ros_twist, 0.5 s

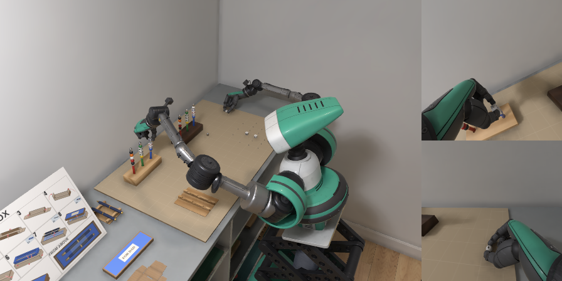R 653 -450 23, 12 63 -77, 98 -18 0, 4, tips 16 32 125, 16 59 126, 6 44 74, -10 40 66, -22 39 60. L 728 137 157, 0 -20 -98, -100 -6 1, 5, tips 17 -32 124, 16 -59 126, 7 -45 63, -10 -43 56, -22 -42 51. Base. Camera -165 1137 1092, 41 -70 -58, -86 -51 1

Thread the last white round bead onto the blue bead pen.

right_twist: {linear: {x: -0.001, y: 0.026, z: 0.056}, angular: {x: 0.00, y: 0.00, z: 0.00}}
right_gripper: {position: 0.000}
right_thumb: {thumb_x: 0.000, thumb_y: 0.003, thumb_z: -0.002}
right_index: {index_x: 0.000, index_y: 0.000, index_z: -0.002}
right_middle: {middle_x: 0.000, middle_y: 0.000, middle_z: -0.006}
right_ring: {ring_x: 0.000, ring_y: -0.001, ring_z: -0.005}
right_little: {little_x: 0.002, little_y: 0.000, little_z: -0.006}
left_twist: {linear: {x: -0.053, y: 0.047, z: 0.034}, angular: {x: -0.08, y: -0.02, z: 0.06}}
left_gripper: {position: 0.012}
left_thumb: {thumb_x: -0.004, thumb_y: 0.005, thumb_z: 0.000}
left_index: {index_x: -0.002, index_y: -0.013, index_z: -0.001}
left_middle: {middle_x: -0.002, middle_y: 0.002, middle_z: 0.017}
left_ring: {ring_x: 0.000, ring_y: 0.005, ring_z: 0.015}
left_little: {little_x: 0.001, little_y: 0.003, little_z: 0.012}
cmd_vel: {linear: {x: 0.000, y: 0.000}, angular: {z: 0.000}}
